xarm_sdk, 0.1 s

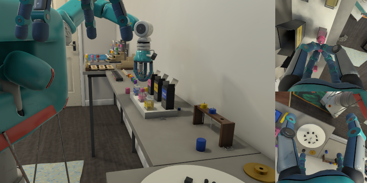R 294 -141 324, 0 0 -100, 0 100 0, 126, tips 0 -73 123, 72 0 123, 0 72 123, -72 0 123. L 307 529 131, 0 -1 -100, -15 -99 1, 7, tips 0 8 123, 10 0 123, 0 -12 123, -10 0 123. Base. Camera 424 -423 321, -14 96 -25, 99 15 1
right.set_servo_cartesian([294.3, -140.6, 324.0, 179.9, -0.1, -180.0])
right.set_gripper_position(850)
right.move_thumb(0.0, -72.6, 123.2)
right.move_index(72.4, 0.0, 123.3)
right.move_middle(0.0, 72.4, 123.3)
right.move_ring(-72.4, 0.0, 123.3)
left.set_servo_cartesian([306.5, 529.2, 130.9, 179.7, -0.2, -8.7])
left.set_gripper_position(44)
left.move_thumb(0.0, 7.9, 123.1)
left.move_index(10.2, 0.0, 122.6)
left.move_middle(0.0, -12.1, 123.4)
left.move_ring(-9.6, 0.0, 123.0)
base.move(0.0, 0.0, 0.0)

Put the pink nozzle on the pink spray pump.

right.set_servo_cartesian([294.3, -140.4, 324.0, 179.9, -0.1, -180.0])
left.set_servo_cartesian([305.1, 528.5, 117.7, 179.7, -0.1, -8.7])
left.set_gripper_position(0)
left.move_thumb(0.0, -8.8, 112.3)
left.move_index(-13.4, -2.0, 106.8)
left.move_middle(0.0, 15.8, 103.6)
left.move_ring(15.2, -2.0, 105.2)
